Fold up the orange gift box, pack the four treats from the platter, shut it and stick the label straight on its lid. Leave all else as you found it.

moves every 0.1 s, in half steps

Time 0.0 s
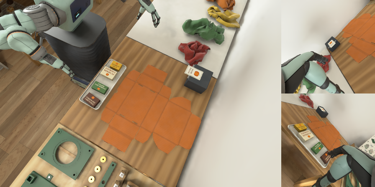C567 R419660343500600501590500457081t513490603i518589604m503590605e326630359 L518638406500600500410500543080t513510603i518411604m503410605e503594491

R499496503 L499496503
R499492503 L497490503
R497480503e498482496 L495478504499500498500e494484500
R495466504499500498500e496466495 L496464506e490470502
R495454504e496454491 L496452506e486458502
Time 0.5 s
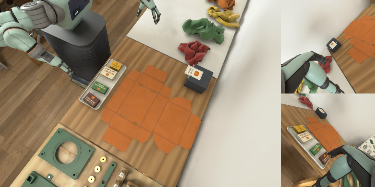C567 R419655343501600501590500457081t513490603i518589604m503590605e325626359 L517632406501600500410501543080t513510603i518411604m503410605e502590491

R496446506e499450487 L495446504e485458500
R498446505e501452487 L497446503e487460499
R501454502e502454488 L501456502e488464498
R503458501e502458488 L503460501e488466498
R501462502e501462491 L501466502e491468499
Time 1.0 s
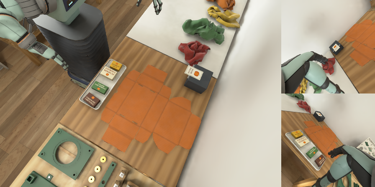C567 R419642343500600501590500457081t513490603i518589604m503590605e325613357 L517619406501600500410500543080t513510603i518411604m503410605e498579492

R499460503e499462492 L499462503e491468499
R499458503e501462491 L500460504e491466499
R499460503e501462491 L500460504e491466499
R499460503e501462491 L501462502e492468497
R501458502e503460490 L501460502e492468497
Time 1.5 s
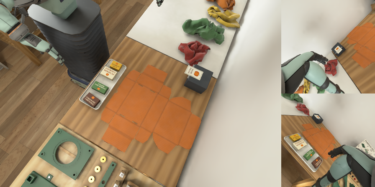C567 R419631343500600501590500457081t513490603i518589604m503590605e325603355 L517609406501600500410500543080t513510603i518411604m503410605e495569491

R501458502e503460490 L501460502e492468497
R501462502e503462492 L501466502e495470498
R502470504e503466492 L501474502e497474497
R502482504e504484494 L502488504
R501494502e505500496 L502498504501500502500
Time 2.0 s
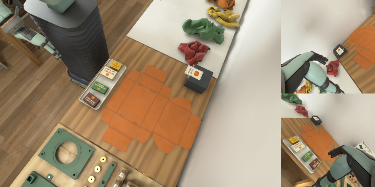C567 R419624343500600501590500457081t513490603i518589604m503590605e325594353 L517603406500600500410500543080t513510603i518411604m503410605e494561491

R501498502e506506498
Re500504500
R497494503500500500500
hold
B501498500
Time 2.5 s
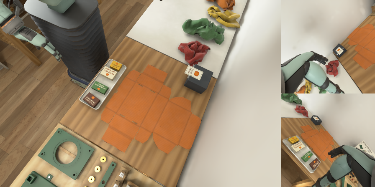C567 R419624343500600501590500457081t513490603i518589604m503590605e325595352 L518603406500600501410500543080t513510603i518411604m503410605e494562491

B505492499
B510482498
L501498491500500500500 B515473497
L498498486 B520465496
B525458495
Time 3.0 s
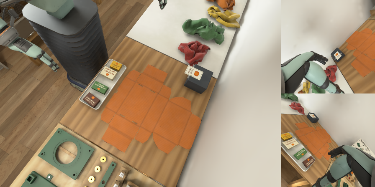C567 R419624328500600500590500456081t513490603i518589604m503590605e325595340 L518603389500600500410500544080t513510603i518411604m503410605e495562477

B528452495
R500498500 B530448494
L499496503 B531445494
B532443494
B532444494
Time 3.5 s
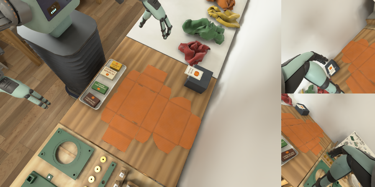C567 R419624292500600501589500454081t513490603i518589604m503590605e325595308 L519603351500600500411500546080t513510603i518411604m503410605e498562441

B531445493
B529449494
B526454495
B523460496
B519467496
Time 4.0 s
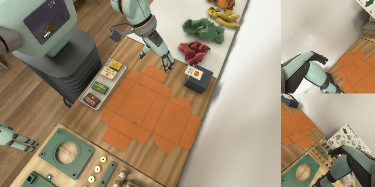C567 R417625261500600501588500452081t513490603i518589604m503590605e324595278 L519603318500600501412500547080t513510603i518411604m503410605e500562408

B514476497
B509485498
B504493499
hold
hold
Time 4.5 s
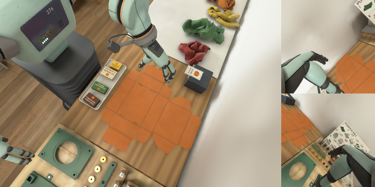C567 R417624255500600501588500452081t513490603i518589604m503590605e323594270 L518603312500600500412500548080t513510603i518411604m503410605e500562399

hold
hold
hold
hold
hold
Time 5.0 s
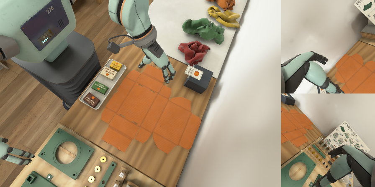C567 R417625255500600501588500452081t513490603i518589604m503590605e323595270 L518603311500600501412500548080t513510603i518411604m503410605e500562398

hold
hold
Ri499500500m500496500
Ri498500500m500476497 L498498501
Ri496500500m501455480
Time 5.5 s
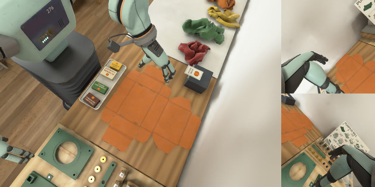C567 R417624255500600501588500452079t513490603i516589604m504574604e323595270 L518603312500600500412500548080t513510603i518411604m503410605e500562398

Ri496500500m501455466
Rm501473462
Rm501490476
Rm501498490
Rm500499497
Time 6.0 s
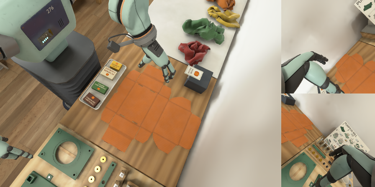C567 R417624255500600501588500452060t513489603i513588604m505536563e323595270 L518603312500600500412500548080t513510603i518411604m503410605e500562398

hold
Rm500500499 Li499500500m500504500
Li498500500m500524497
Li496500500m501545480
Li496500500m501545466
Lm501527462
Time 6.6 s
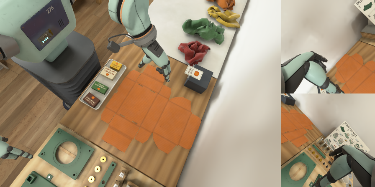C567 R417624255500600501588500452060t513489603i513588604m505537563e323595270 L518603312500600500412500548063t513510603i514411604m504459580e500562398

Lm500508478
Lm501502490
Lm501501496
hold
R500498500
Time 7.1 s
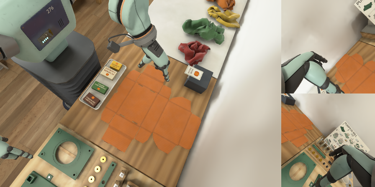C567 R417624255500600501588500452060t513489603i513588604m505537563e323595270 L518603312500600500412500548060t513511603i513412604m506463563e500562398

R501500497501500497500
R503502492504500494500e501518497
R507506484508500493500e503532492
R511512478511498489500e505538491
R517516474512498487500e511542489
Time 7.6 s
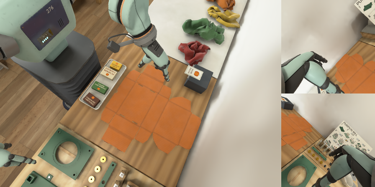C567 R419627251507599508588497453060t513489603i513588604m505537563e324600269 L518603312500600500412500548060t513511603i513412604m506463562e500562398

R523522471513496484500e514554486
R532530472516494481500e522564485 Le498498496
R545538473516492481500e535566479
R557546477516490481500e544570476
R571550484515486479500e556566473
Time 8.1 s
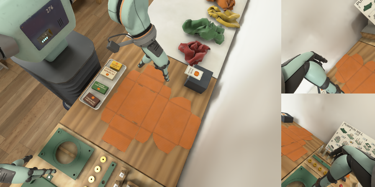C567 R432639243523594525590489458060t513489603i513588604m505537563e332617264 L518603312500600500412500548060t513511603i513412604m506463562e500561398

R588558493513482480500e570572471
R604556505512480482500e585564470
R616556520508476484500e598554471
R624554534503472486500e608544474
R627546548498472490500e615530475
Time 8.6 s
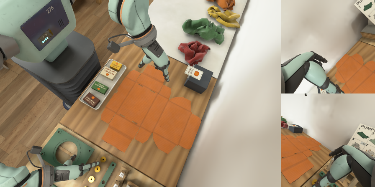C567 R463655247528588539595479479060t513489603i513588604m505537563e356632255 L518603312500600500412500548060t513511603i513412604m506463562e500561399

R627540557493470492500e618514478
R622534561486470493500e618500482
R616526563483470494500e616486488
R601518558477472496500e610476494
R589512550472474496500e599468499
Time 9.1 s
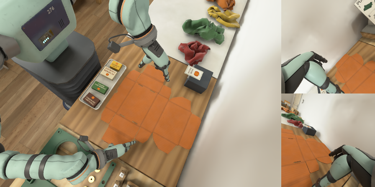C567 R495664263521592532596474511060t513489603i513588604m505537563e388631251 L518603312500600500412500548060t513511603i513412604m506463562e499561399

R576506543472478496500e590462503
R563502533471480497500e578460505
R552496522473482498500e566460508
R541494516476488499500e553466509
R530492510480490497500e540472508
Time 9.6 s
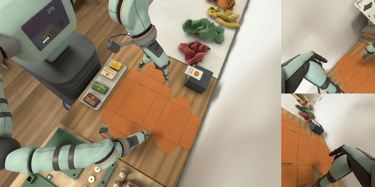C567 R511665268519597512592478533060t513489603i513588604m505537563e408620252 L518603312500600500412500548060t513511603i513412604m506463562e499561398

R519492505486494497500e531484507
R510494504491496499500e517490506
hold
hold
hold
R499496503
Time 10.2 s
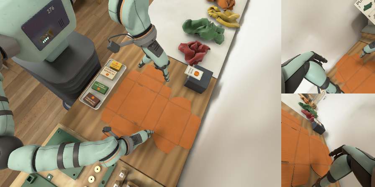C567 R513665268519598508591479536060t513489603i513588604m505537563e412617253 L518603312500600500412500548060t513511603i513412604m506463562e499561398

R499508503t500505501i500494501 L498512505500506500500
R498528505t500509500i500489495 L497540508500516500500
R498548505500502500500t500511495i500488491 L494566513500528500500
R500562504t500513489i500491488 L493584516500536500500
R500562504t500512487i500493489 L493592516498538501500
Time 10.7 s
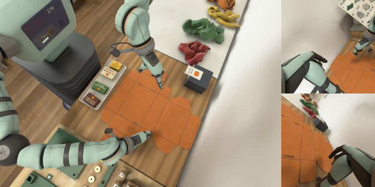C567 R513677269519598508591479536037t513505597i513572596m505537563e412623255 L517620314500600501426500567060t513511603i513412604m506463562e506570403

R499548503t500506492i500497494 L493596516499540503500
R499528503t500504495i500497497 L491596515501540502500
R499510503t500501500 L491596515500540500500
Rt500506500i501494499m500500498 L489598515500540500500
Rt500502499i500499500m500500499 L491598515500540500500
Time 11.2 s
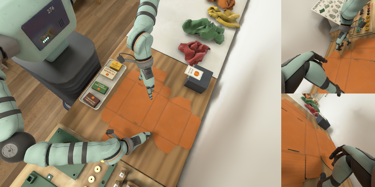C567 R513683269519598508591479536027t513512592i514565591m505537562e413628257 L515648317500600501457499590060t513511603i513412604m506463562e513590411

Rt500505498i500496499m500500499 L491596515500540500500
Rt500498499i500503500m500500501 L491596515501538502500
L493596514501534502500
Ri500503501 L494594511498528501500
L497584508497518499500
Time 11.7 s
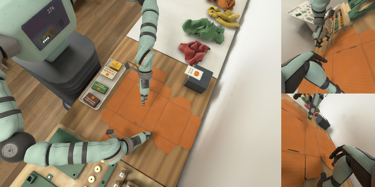C567 R513683269519598507591479536029t513511590i513568591m505537562e413628257 L513675320499600501487499599060t513511603i513412604m506463562e514610414

L497566503
L499540503
L497514503
hold
R497496503
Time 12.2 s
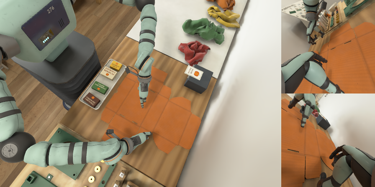C567 R513683269519598507591479536029t513511590i513568592m505537562e413628257 L513683320500600501489499599060t513511603i513412604m506463562e512617414

hold
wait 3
R497494503 L499494503
R497492503
hold
hold
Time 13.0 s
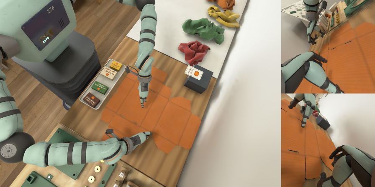C567 R512682269519598507591479536029t513511590i513568592m505537562e413628257 L513682320500600501489499599060t513511603i513412604m506463562e512617414

hold
R499514503 L496524502
R497532503 L496548502
R496534502 L498546501e493524488
R496528502 L498532501500502500500e495514487
